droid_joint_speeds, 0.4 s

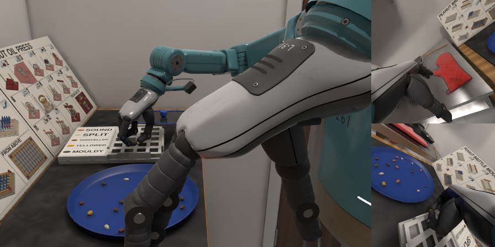R joints 26 67 -20 116 68 -58 2, 479 -322 57, 5 2 -100, 87 49 5, 0, tips 18 36 105, 19 54 108, 7 45 65. L joints 78 56 -41 132 66 -106 60, 446 244 237, 0 0 -100, -100 0 0, 96, tips 15 12 123, 21 -106 124, 4 -106 125. Torso joints 280. Base. Camera 517 422 391, -20 -92 -35, -98 21 0

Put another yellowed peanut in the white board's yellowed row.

[-0.52, 0.39, 0.23, -0.18, 0.45, 0.47, -0.41, 1.00, 0.000, 0.000, 0.000, 0.000, 0.000, 0.000, 0.000, 0.000, 0.000, 0.00, 0.00, 0.00, 0.00, 0.00, 0.00, 0.00, 0.00, 0.000, 0.000, 0.000, 0.000, 0.000, 0.000, 0.000, 0.000, 0.000, 0.000, 0.000, 0.000, 0.000]
